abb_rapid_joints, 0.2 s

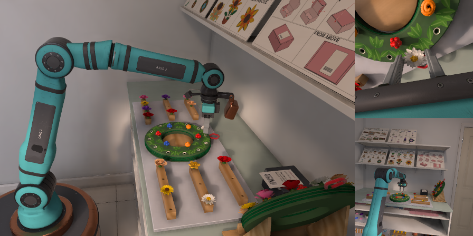R joints -7 12 90 0 78 12, 770 90 919, 0 0 -100, 9 100 0, 43. Base. Camera 629 -953 1499, 2 89 -46, 100 0 4
MoveAbsJ [-7.2,11.8,89.9,0.1,78.3,12.3], vmax, fine, tool0;
g_MoveTo 42.8;
Set_base [0.0,0.0,0.0];

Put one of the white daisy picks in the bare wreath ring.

MoveAbsJ [-7.3,11.9,90.5,0.1,77.6,12.3], vmax, fine, tool0;
g_MoveTo 36.6;
